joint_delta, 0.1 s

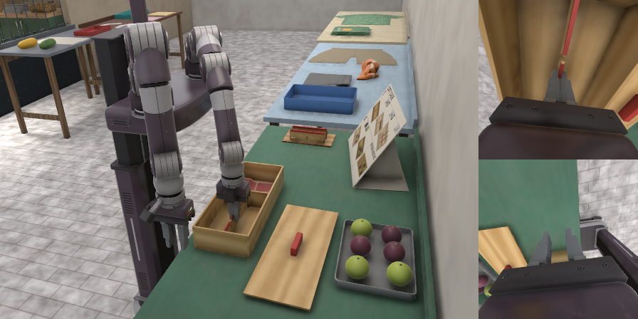R joints 56 41 27 97 1 13 -147, 268 -494 138, 1 -1 -100, -100 -1 -1, 30. L joints -58 71 26 48 0 36 -32, 321 -223 46, -1 1 -100, 100 1 -1, 4. Torso joints 850. Base. Camera 729 -1245 809, -31 83 -46, 94 33 -4

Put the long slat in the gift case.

R500501500499500501500500 L499509496493500503500518 B500500500
